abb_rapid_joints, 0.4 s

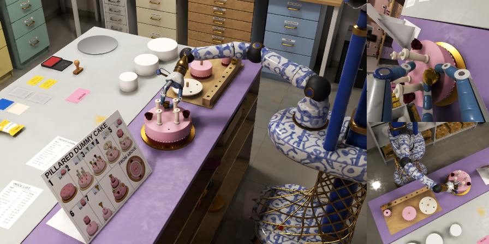R joints 24 81 78 58 -23 60 106, 673 246 117, 1 82 -57, -1 -57 -82, 44, tips 0 -37 147, 22 13 147, -24 13 147. Torso joints 497. Base. Camera -163 1659 1245, 37 -71 -60, -88 -47 0
MoveAbsJ [24.0,80.9,77.8,58.0,-23.4,60.2,105.9], vmax, fine, tool0;
g_MoveTo 43.6;
Set_thumb [0.0,-37.1,146.5];
Set_index [21.7,12.5,147.3];
Set_middle [-24.0,12.8,147.5];
Set_torso [497.2];
Set_base [0.0,0.0,0.0];

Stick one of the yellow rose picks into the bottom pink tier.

g_MoveTo 54.5;
Set_index [29.2,17.1,147.0];
Set_middle [-32.9,18.4,147.2];
Set_base [0.0,0.2,0.0];
